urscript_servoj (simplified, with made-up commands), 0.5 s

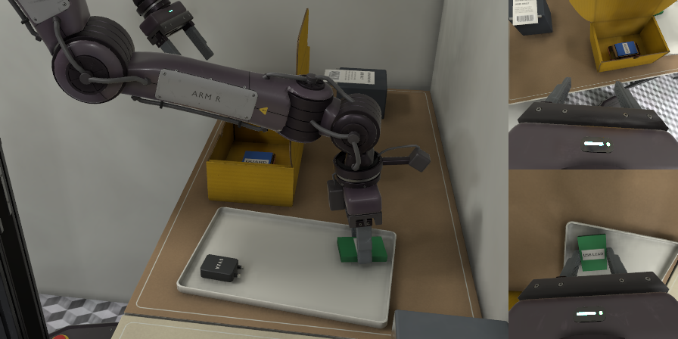R joints 20 -2 5 59 13 -71 -13, 565 -253 20, 12 -1 -99, -8 -100 0, 49. L joints -44 -4 25 129 -56 -34 8, 321 212 158, 58 -33 -74, -50 -87 0, 83. Torso joints 945. Base. Camera 336 -977 593, 7 86 -51, 100 -9 -1
right: servoj([0.3538, -0.0421, 0.0928, 1.0212, 0.2324, -1.2397, -0.2212])
right: rq_move(141)
left: servoj([-0.7660, -0.0637, 0.4288, 2.2484, -0.9760, -0.6000, 0.1391])
left: rq_move(63)
set_torso([0.945])
set_base([0.000, 0.000, 0.0000])

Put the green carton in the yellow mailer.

right: servoj([0.3300, -0.0391, 0.0795, 1.0974, 0.2421, -1.2875, -0.2267])
right: rq_move(147)
set_base([0.000, 0.000, -0.0003])
